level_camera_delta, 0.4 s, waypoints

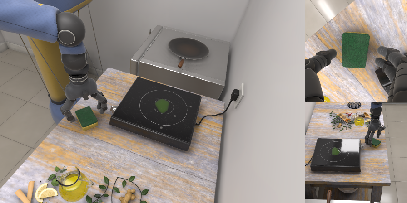R -208 628 520, 0 100 0, 83 0 55, 95, tips 0 -58 176, 15 60 178, -15 60 178. Camera 679, 7 71 70, 99 -10 0

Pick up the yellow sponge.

R499517500500500499478t500506500i500481500m500481500
